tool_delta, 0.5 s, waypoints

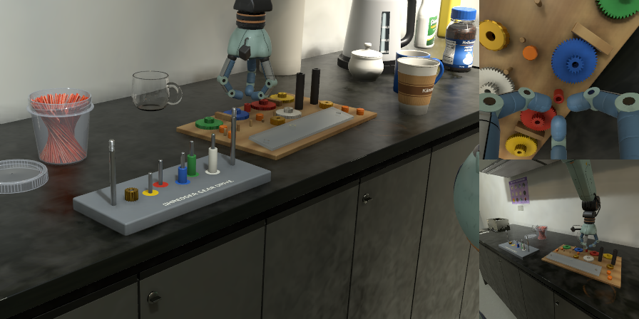R 29 409 1499, -1 100 1, -80 -1 61, 21, tips 0 -18 132, 16 9 133, -16 9 133. Base. Camera 447, 1 34 94, 100 -3 0

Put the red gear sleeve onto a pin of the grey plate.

R500500520500500500501t500500499i500500500m500500500 B500500500
